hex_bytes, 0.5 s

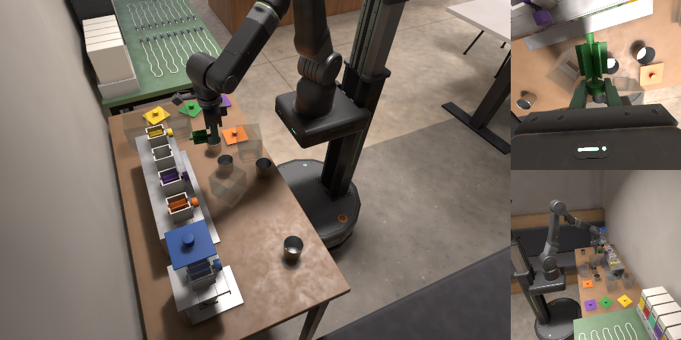R -136 680 730, 1 100 -1, -23 1 97, 28. Base. Camera 912, -1 76 65, 100 1 0

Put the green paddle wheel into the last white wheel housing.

D728C77FA8287F0640D78800800800
